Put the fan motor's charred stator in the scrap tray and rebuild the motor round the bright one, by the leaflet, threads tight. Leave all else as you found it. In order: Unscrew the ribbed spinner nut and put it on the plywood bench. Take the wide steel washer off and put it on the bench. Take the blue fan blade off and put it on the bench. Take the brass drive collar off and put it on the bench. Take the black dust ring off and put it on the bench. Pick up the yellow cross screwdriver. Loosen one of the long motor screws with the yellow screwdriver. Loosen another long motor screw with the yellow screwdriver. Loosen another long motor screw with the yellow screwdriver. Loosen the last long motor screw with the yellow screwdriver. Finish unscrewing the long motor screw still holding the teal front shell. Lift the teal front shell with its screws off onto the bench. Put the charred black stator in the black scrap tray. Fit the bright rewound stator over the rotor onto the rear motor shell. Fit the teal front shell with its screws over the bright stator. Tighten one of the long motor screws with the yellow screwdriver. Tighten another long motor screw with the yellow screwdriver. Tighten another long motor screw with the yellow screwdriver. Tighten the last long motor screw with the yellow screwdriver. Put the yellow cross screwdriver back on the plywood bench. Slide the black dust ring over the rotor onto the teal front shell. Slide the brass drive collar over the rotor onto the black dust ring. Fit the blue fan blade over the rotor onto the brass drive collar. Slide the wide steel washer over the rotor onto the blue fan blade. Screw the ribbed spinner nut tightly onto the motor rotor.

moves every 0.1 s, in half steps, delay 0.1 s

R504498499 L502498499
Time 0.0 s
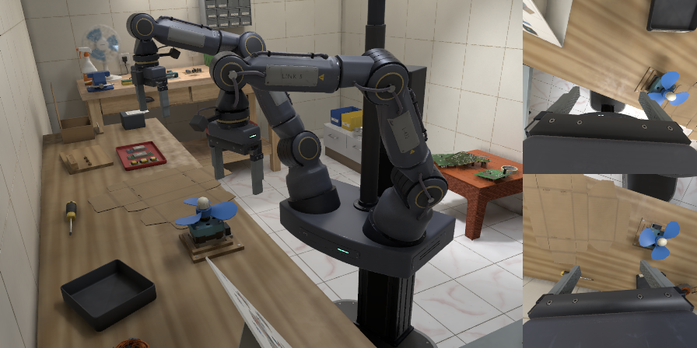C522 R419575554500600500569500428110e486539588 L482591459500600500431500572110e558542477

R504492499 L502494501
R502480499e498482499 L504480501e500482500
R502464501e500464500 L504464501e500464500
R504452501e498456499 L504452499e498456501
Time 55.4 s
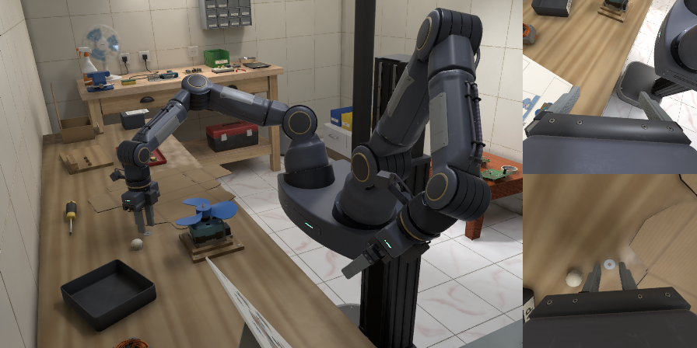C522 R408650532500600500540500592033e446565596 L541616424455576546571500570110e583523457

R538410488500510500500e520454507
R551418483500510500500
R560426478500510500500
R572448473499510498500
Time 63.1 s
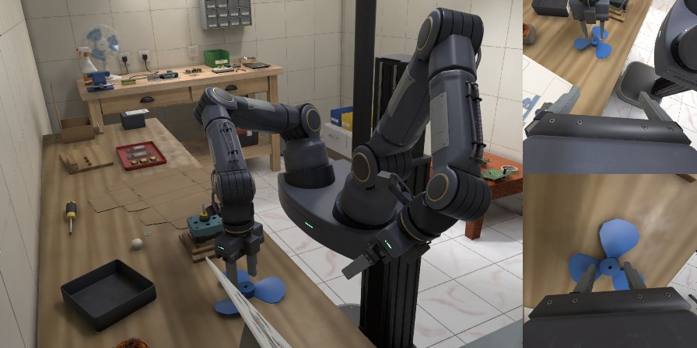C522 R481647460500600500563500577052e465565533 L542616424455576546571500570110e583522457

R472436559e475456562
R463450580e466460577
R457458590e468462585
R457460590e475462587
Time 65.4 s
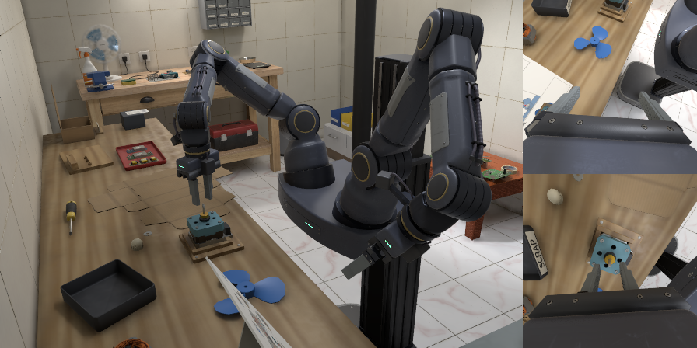C522 R454628514500600500563500578035e456545588 L541616424455576546571500570110e583523457

R502546501
R501532502
R501514502
hold
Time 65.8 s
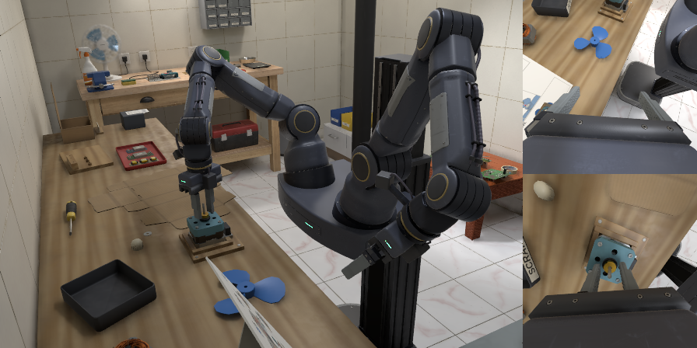C522 R454637514500600500563500578035e454548586 L541616424455576546571500570110e583523457

hold
R501498502500500500493
hold
hold
R501500502500500500493
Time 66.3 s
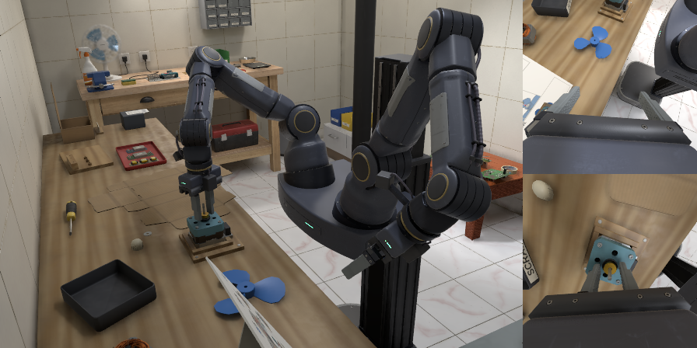C522 R454637514500600500563500577029e454548586 L541616424455576546571500570110e583523457

hold
R501500502500500500493
hold
hold
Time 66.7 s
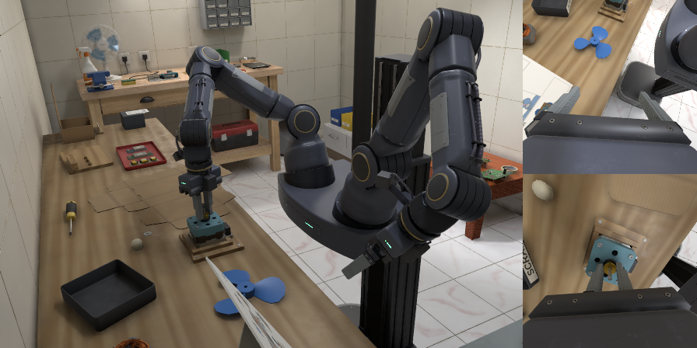C522 R454637514500600500563500578023e454548586 L541616424455576546571500570110e583523457

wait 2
R501486502
R501470502
R501454502
R502444501
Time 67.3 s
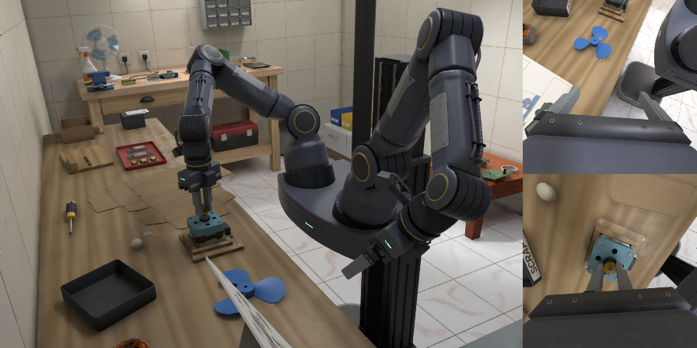C522 R454631514500600500563500577023e456545587 L541616424455576546571500570110e583523457

R502438501e514482513
R499444502
R481470497
R460502488
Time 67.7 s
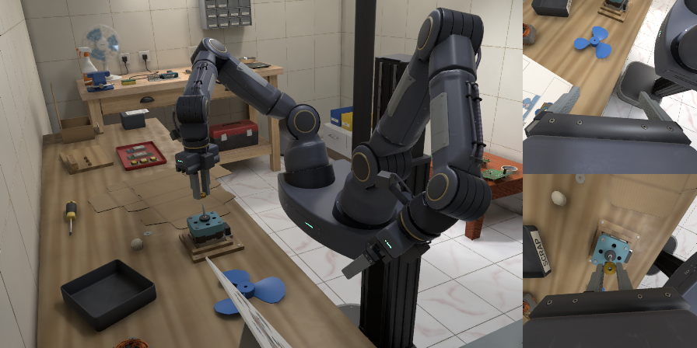C522 R452621513500600500563500577023e458542589 L542616424455576546571500570110e583522457

R432526478
R414538471
R408550470
R410558472e465564460
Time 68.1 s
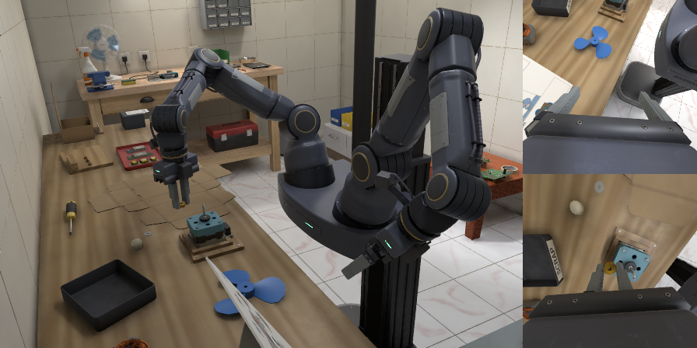C522 R435629507501600501563499577023e452552581 L541616424455576546571500570110e583522457

R412560471e468570457
R414562471
R432566476
R450572484
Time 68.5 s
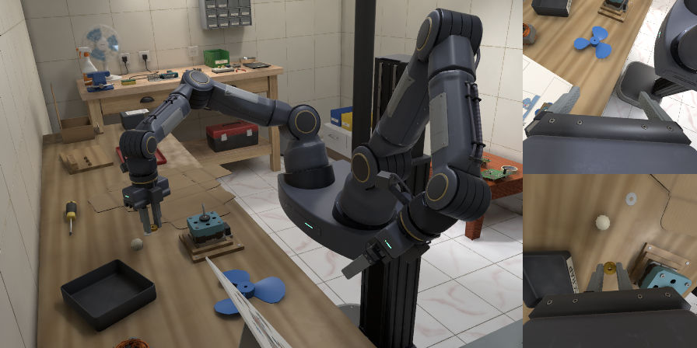C522 R419641501501600501563499577023e447563574 L541616424455576546571500570110e583523457

R475572492
R491570498
R499554502
R501532504
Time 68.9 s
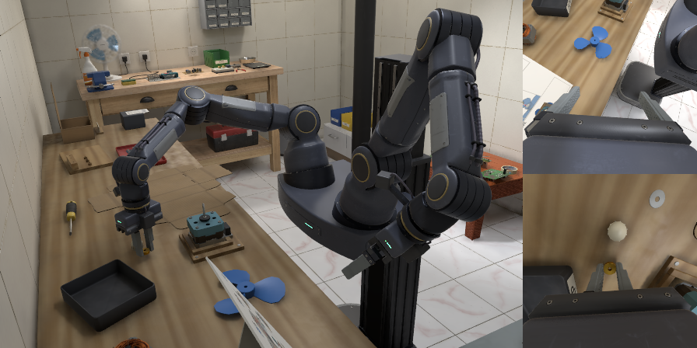C522 R414657500500600501563500578023e444574568 L541616424455576546571500570110e583523457

R502512501
hold
hold
R501500502500500500513
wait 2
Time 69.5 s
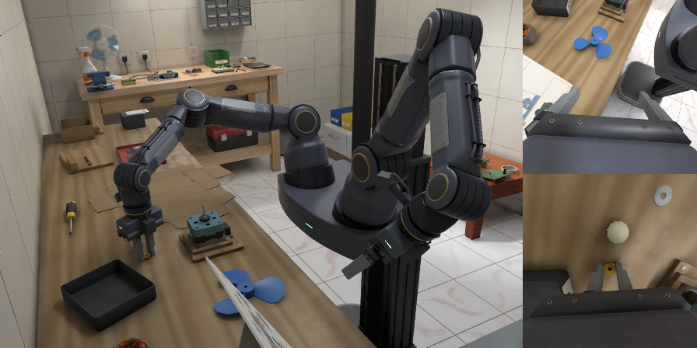C522 R414659500500600500563500578023e444575568 L542616424455576546571500570110e583523457

hold
hold
hold
hold
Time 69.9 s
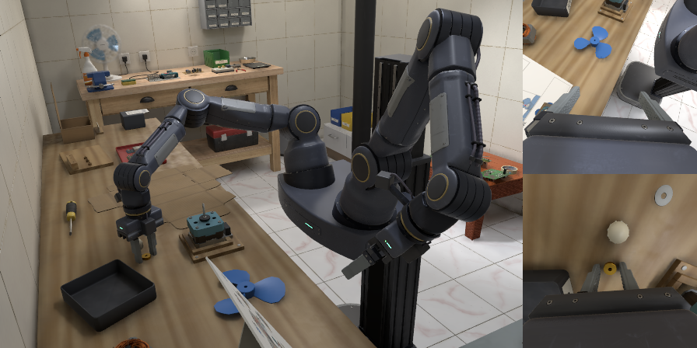C522 R414659500500600500563500578036e444575568 L541616424455576546571500570110e583523457

hold
R501484504
R503464503
R507436502e505474511
R514418505500500500505
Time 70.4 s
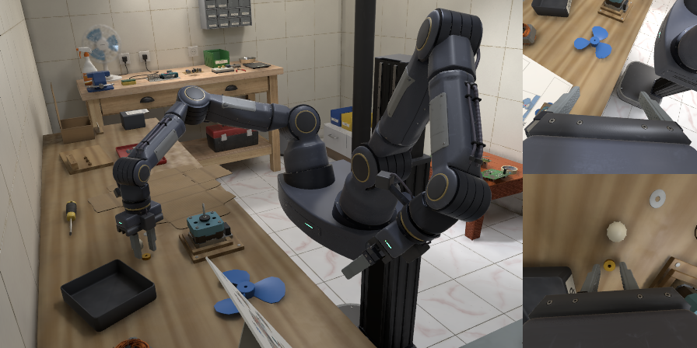C522 R415652500500600500563500578036e445571569 L541616424455576546571500570110e583523457

R533414514
R555422521
R569434528
R578438529499500498500
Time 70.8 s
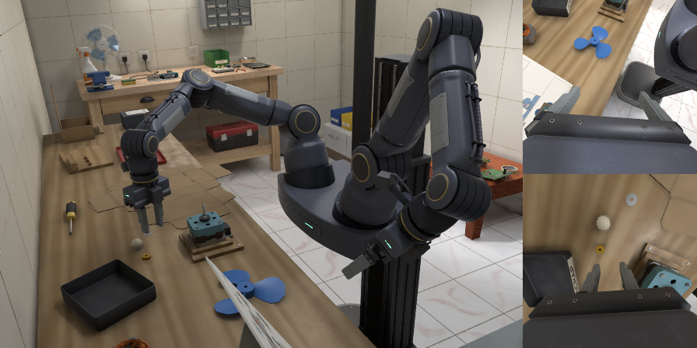C522 R425635503499600500563500578041e448559576 L542616424455576546571500570110e583523457

R584440530e526446543
R583450532e525452541
R587466533e526458537
R587482531
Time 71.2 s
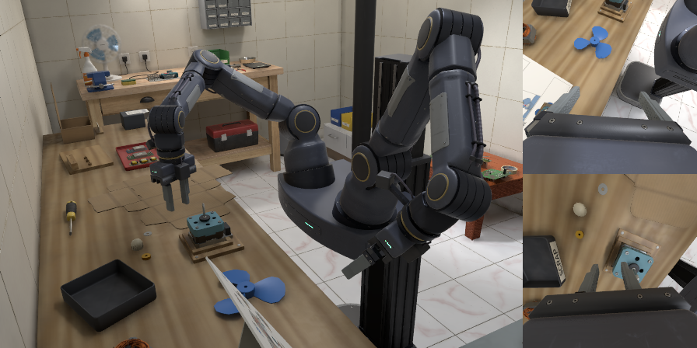C522 R443625510500600500563500578041e454547585 L541616424455576546571500570110e583523457

R571492525
R546496517
R523498510
R507500504
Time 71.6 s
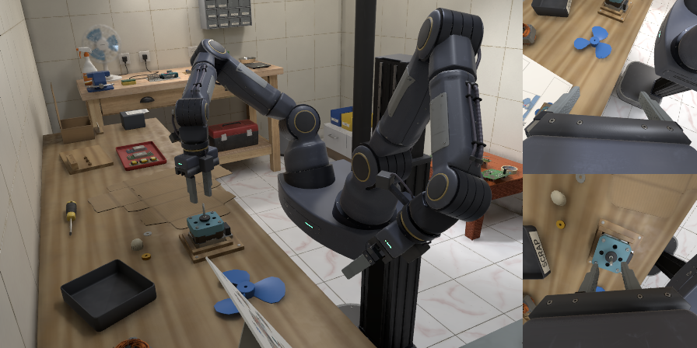C522 R453624514500600500563500578041e458543588 L542616424455576546571500570110e583523457

hold
hold
hold
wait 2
R501512502
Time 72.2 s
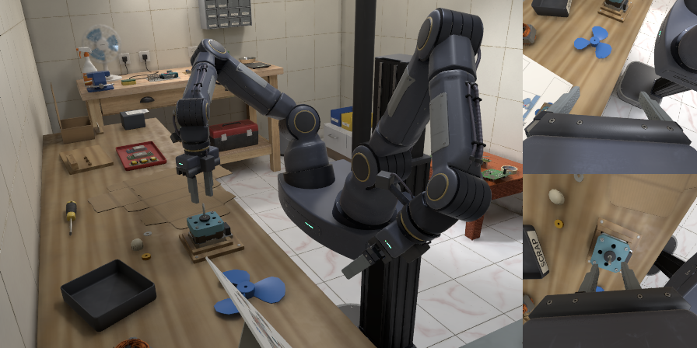C522 R454624514500600500563500578041e458543589 L541616424455576546571500570110e583523457

R501530502
R501550504
R501562504
R501554502
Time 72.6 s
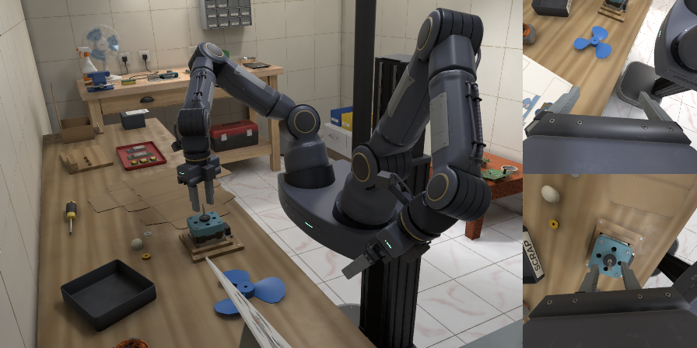C522 R454633514500600501563499577041e455546587 L541616424455576546571500570110e583523457

R501538502
R501516502
hold
hold
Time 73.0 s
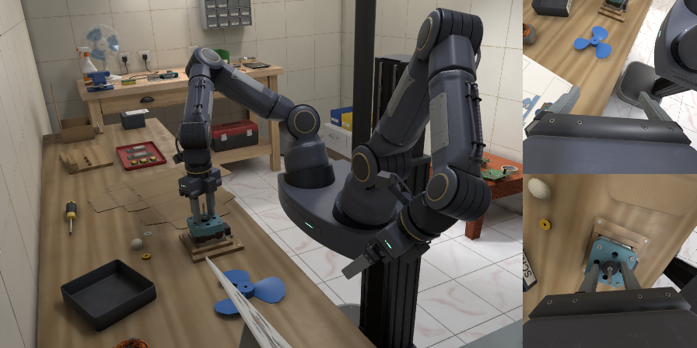C522 R454639514500600500563500578041e454548586 L542616424455576546571500570110e583523457

R501498502500500500494
hold
hold
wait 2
R502500501498500501494
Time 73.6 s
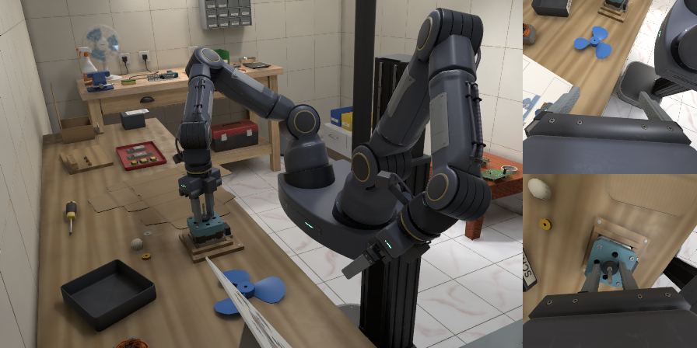C522 R454639514500600501563499578035e454548585 L541616424455576546571500570110e583523457

hold
R501498502500500500494
hold
R501500502500500500494
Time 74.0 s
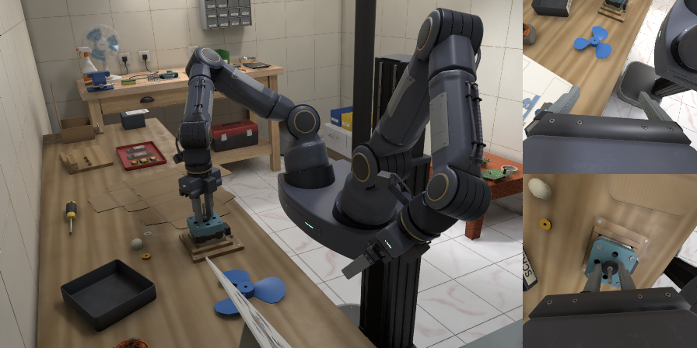C522 R454639514500600500563500578029e454548586 L541616424455576546571500570110e583523457

hold
hold
R501490504e499502504
R503480503e502498508
R501466502
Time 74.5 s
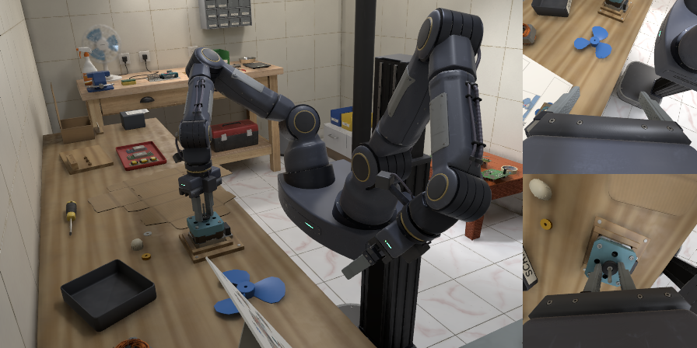C522 R454637514500600500563500578029e454548586 L541616424455576546571500570110e583523457

R501454502
R501450502
R502450501
R502450501
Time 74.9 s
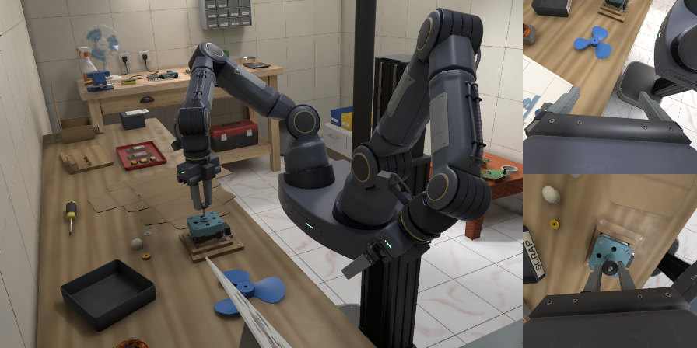C522 R454627514500600500563500578029e457544588 L542616424455576546571500570110e583523457

R499452502
R483474506
R463500510
R438522516
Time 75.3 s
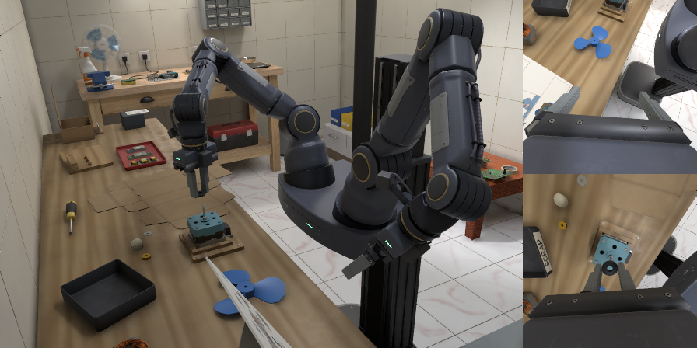C522 R450621515500600500563500578029e458543590 L542616424455576546571500570110e583523457

R419536521e471536509
R415550522e467544507
R418560519e469546502
R422566518e470550497
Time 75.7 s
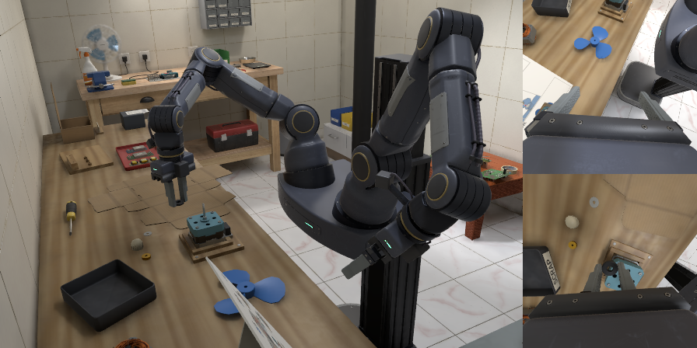C522 R434630518501600500563499578029e453549591 L541616424455576546571500570110e583522457

R426568517e470554495
R444572515
R464576511
R483574506
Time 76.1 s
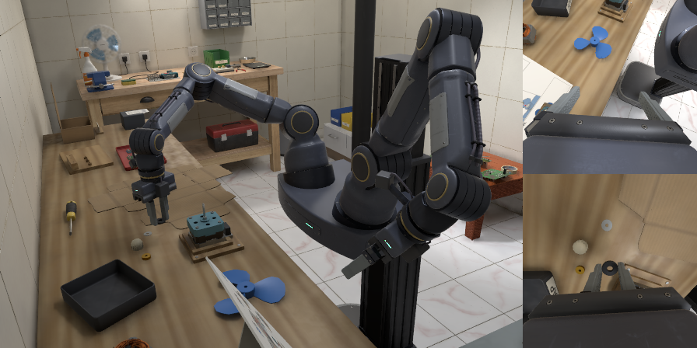C522 R420645521501600500563499578029e447560590 L541616424455576546571500570110e583523457

R496564501
R502546499
R502528501
R502510501
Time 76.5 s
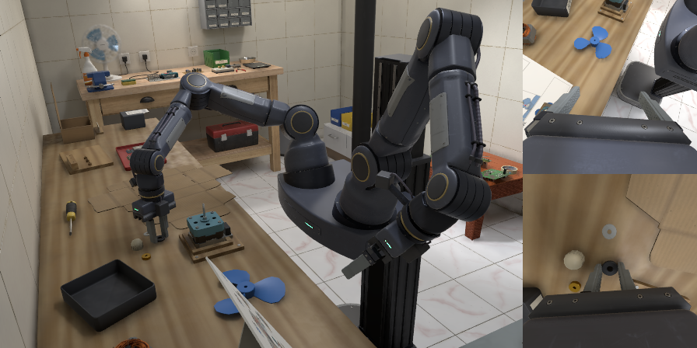C522 R419658521500600500563500578029e444567588 L541616424455576546571500570110e583523457

hold
R501500502
hold
R501500502500500500511
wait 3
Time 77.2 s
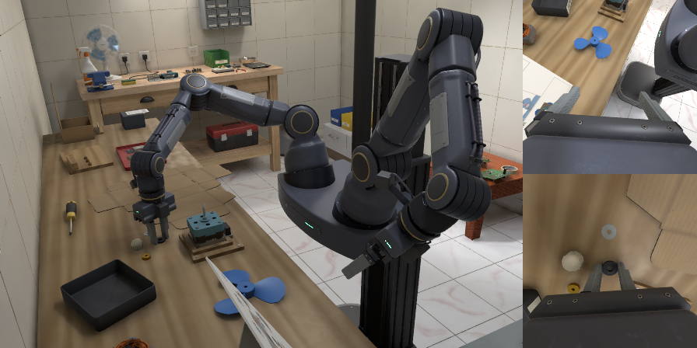C522 R419659521500600500563500578029e444567588 L541616424455576546571500570110e583523457

hold
hold
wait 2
R501482502
R501462502
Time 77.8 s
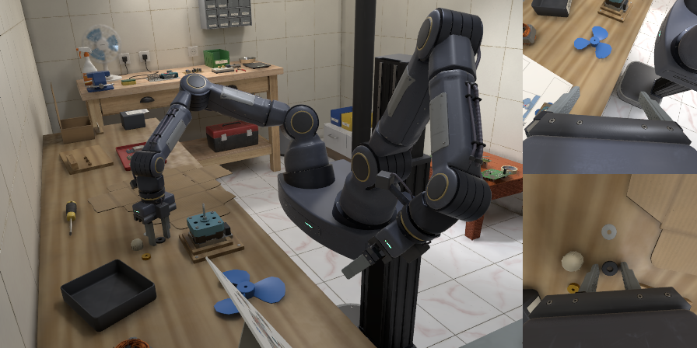C522 R419659521500600500563500578040e444568588 L541616424455576546571500570110e583523457

R503434505e512470515
R508416514e519460524
R512414538e527450541
R519424559e533446557
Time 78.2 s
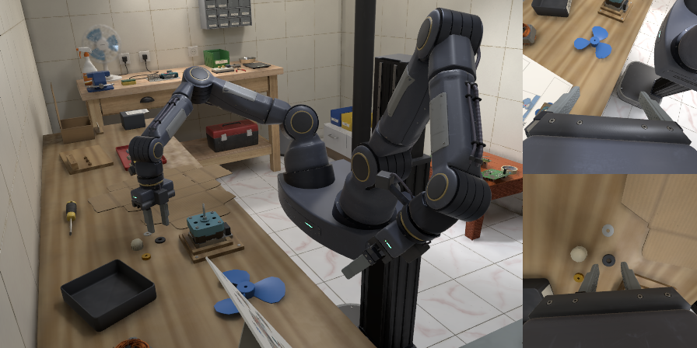C522 R420644523500600500563500578040e448558594 L541616424455576546571500570110e583523457

R524432576500500500500e540446568
R527436582
R528436584
R528436584
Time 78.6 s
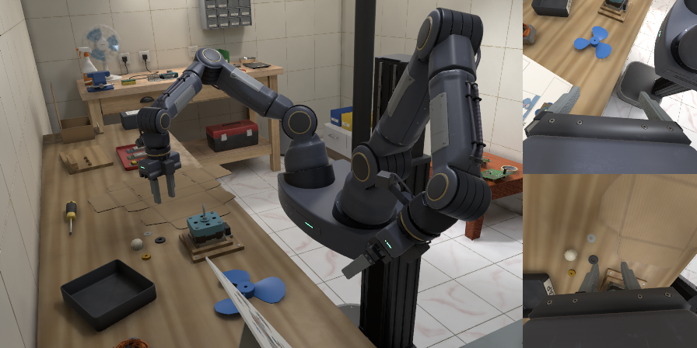C522 R425630539500600500563500578040e459546608 L541616424455576546571500570110e583523457

R526436584
R528438584
R526442578
R523444575
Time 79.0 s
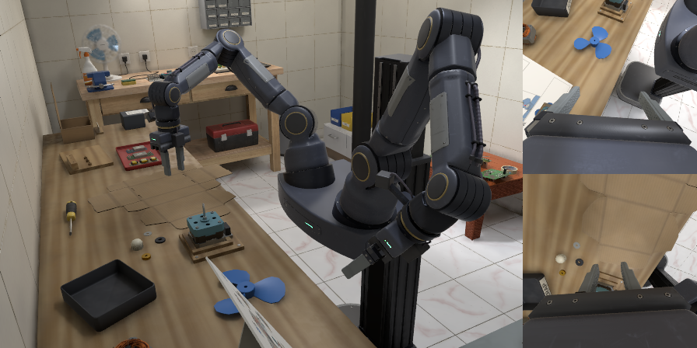C522 R430616557500600500563500578040e476535620 L541616424455576546571500570110e583523457

R518460553
R511474534
R506488517
hold
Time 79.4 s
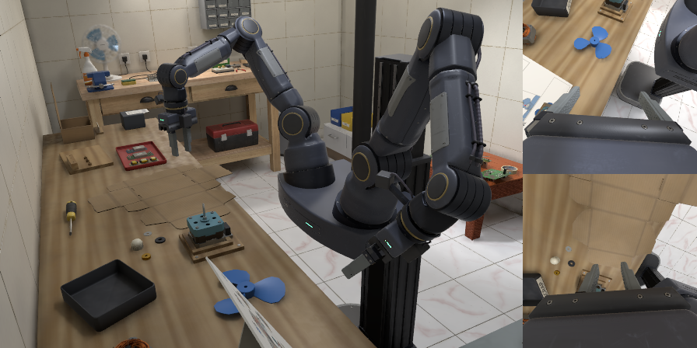C522 R433609567500600500563500578040e485530622 L541616424455576546571500570110e583523457

hold
hold
B499498504
B495491516
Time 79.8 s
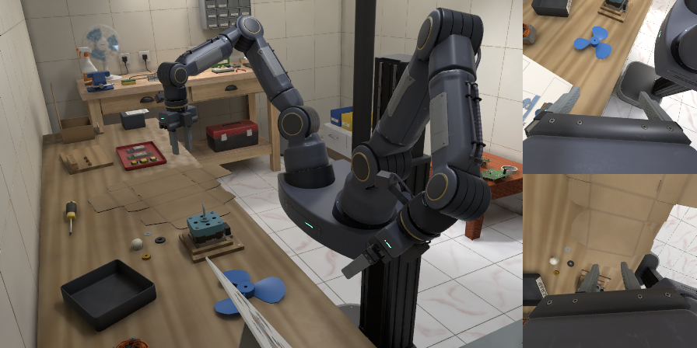C522 R433609566500600500563500578040e485530622 L542616424455576546571500570110e583523457

B491482532
B487474547
B485468558
B483464566
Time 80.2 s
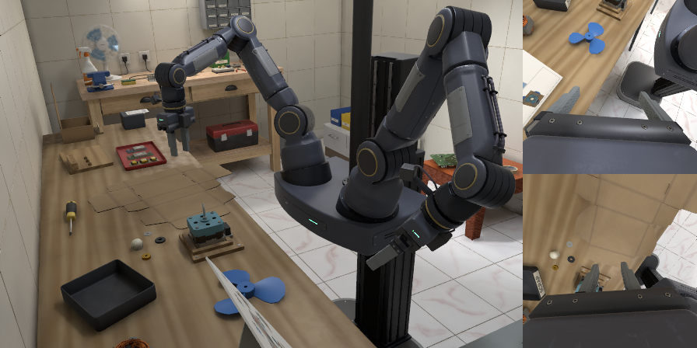C522 R432608562500600500552500585040e476530623 L558616435449576540561500579110e595522473

B483462568
B483464565
B485469557
B488476546
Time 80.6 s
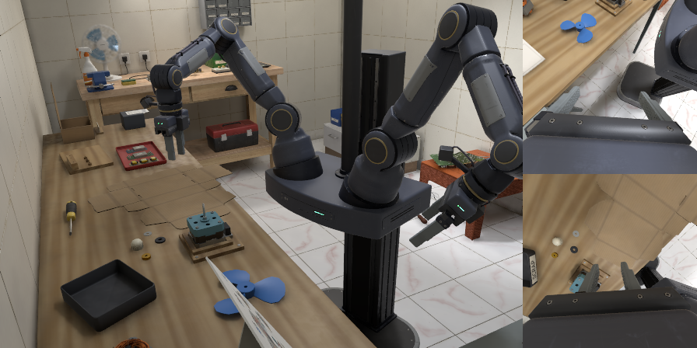C522 R431609554500600500535500594040e462530623 L579616454442576529545500589110e608523498

B493484529
B497493513
B499498503
B499500502
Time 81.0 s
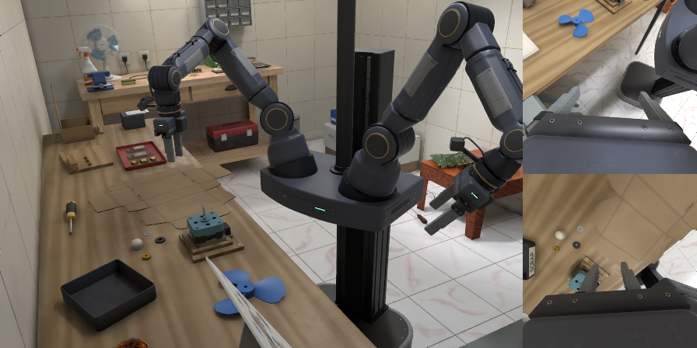C522 R430609552500600500530500595040e458530622 L584616460441576526540500592110e610523505

B499498504
B499497505
B498496507
B497495509
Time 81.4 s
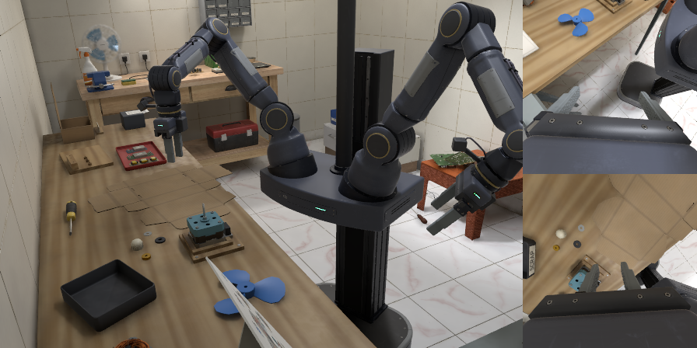C522 R431609551500600500528500596040e457530622 L585616461441576525539500592110e611523507

B497494511
B497494512
B496493513
B496492514
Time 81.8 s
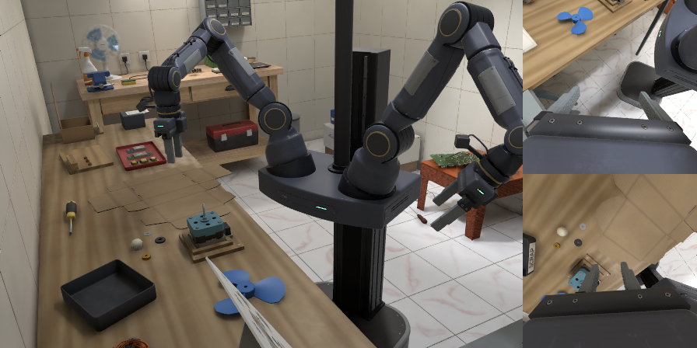C522 R431609549500600500525500597040e455530621 L589616465440576523535500594110e613523512

B496492515
B496492516
B495491516
R501498502 B495490517
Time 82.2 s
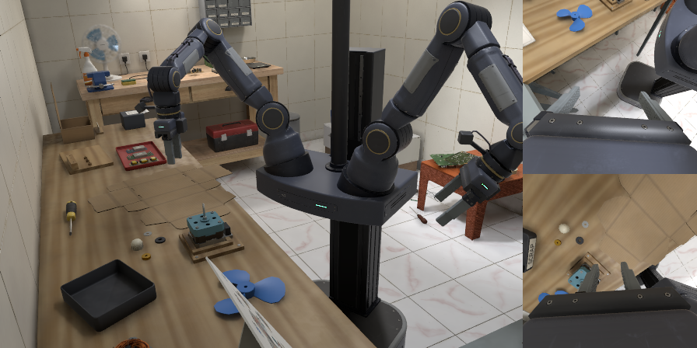C522 R431609548500600500521500598040e452530621 L592616470439576520532500595110e614523517

B495490517
B495491518
B495491518
B495490518
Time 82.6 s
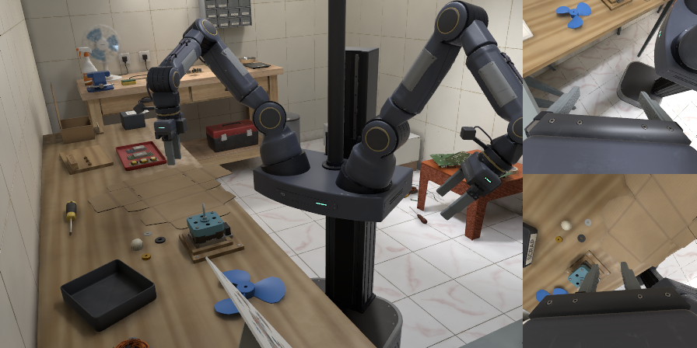C522 R431609546500600500516500599040e449530620 L596616477438576517527500596110e616523524

B495490517
B495491517
B496492516
B496492515
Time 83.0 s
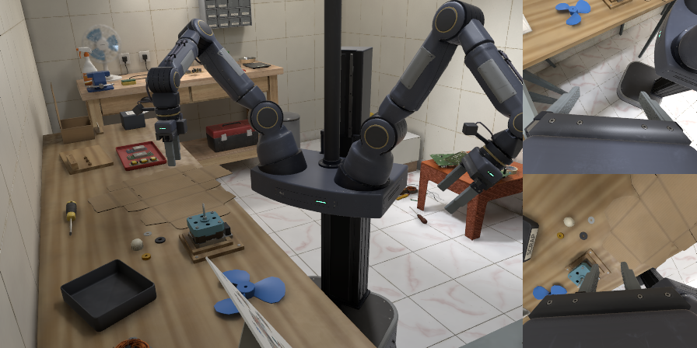C522 R432608544500600500510500599040e444530618 L600616484437576514521500598110e617523534

B496492514
B496493513
B497494512
B497494511
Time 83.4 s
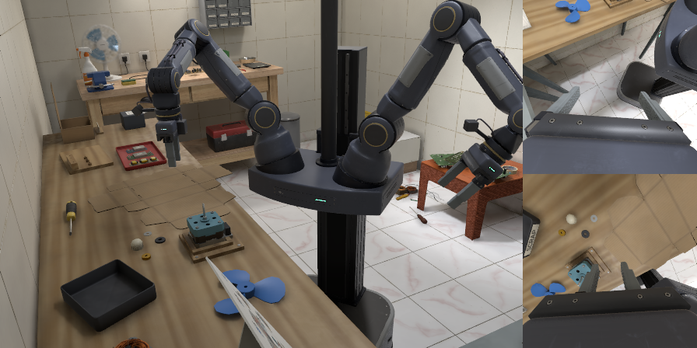C522 R432609542500600500506500600040e442530617 L603616489436576511517500599110e618523540

B497495509
B498496507
B499497506
B499498505
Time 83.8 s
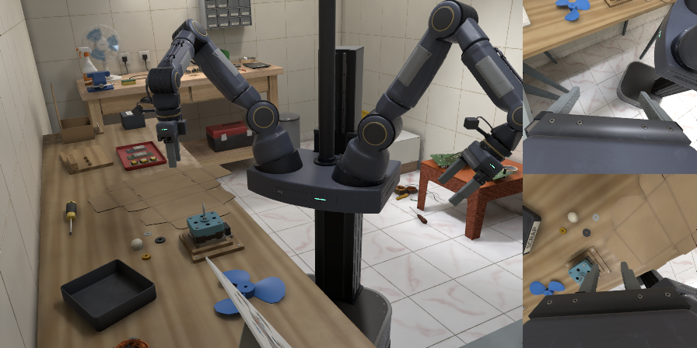C522 R432608541500600500504500600040e440530616 L604616492436576510515500599110e618523543

hold
B499499501
hold
B500499501
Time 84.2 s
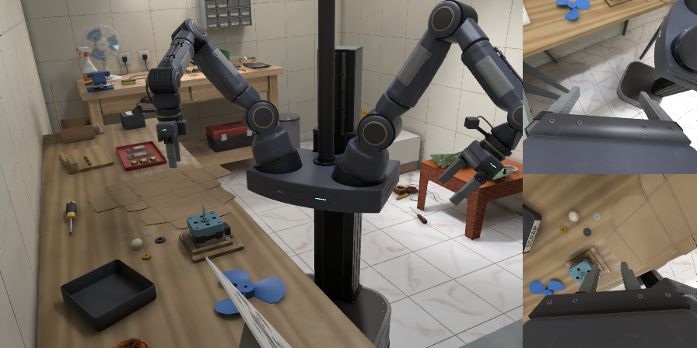C522 R432609541500600500503500600040e440530616 L605616493436576509514500599110e618523544

B500499502
B499498503
B498498504
B498498505
